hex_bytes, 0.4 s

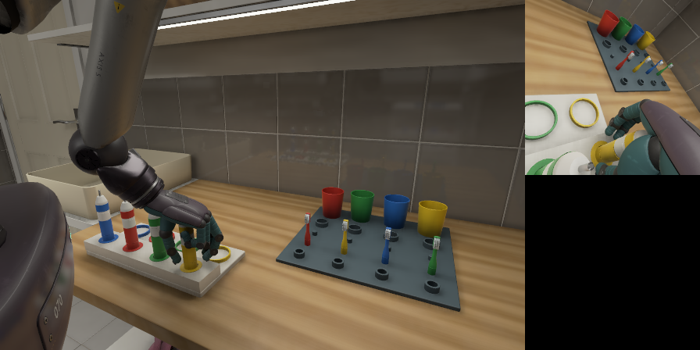R -137 292 477, 0 100 0, 96 0 29, 37, tips 15 21 125, 23 72 125, 6 72 125, -10 40 66, -21 39 60. Base. Camera 351, -1 29 96, 100 3 0

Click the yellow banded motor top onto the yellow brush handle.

7F77F18A28008008009E5800800800800800800800800800800800800800800800800800800
